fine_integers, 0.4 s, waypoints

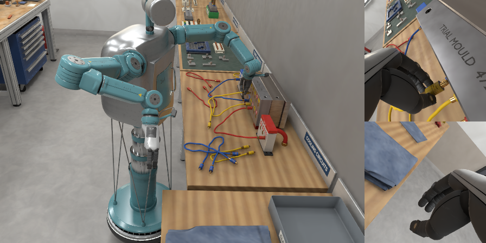R 274 -505 238, 0 0 -100, 34 -94 0, 27, tips 15 26 124, 21 68 125, 4 68 125. L 482 373 157, 6 0 -100, 47 -88 3, 10, tips 12 -36 124, 21 -61 125, 3 -61 125. Base. Camera 618 -1339 987, -24 81 -54, 95 32 6
27384,-50500,23843,-30929,-5441,68,2740,1485,2569,12442,2088,6773,12527,397,6844,12500,48192,37298,15688,30299,7499,958,989,1249,-3589,12365,2127,-6067,12488,346,-6089,12540,0,0,0

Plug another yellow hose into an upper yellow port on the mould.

27310,-50509,23793,-30926,-5441,67,2781,1525,2498,12389,2062,6854,12481,400,6865,12507,50011,37893,15687,30284,7774,1043,0,2045,-7304,10308,1939,-3570,11297,454,-4588,11833,-5,-2,0
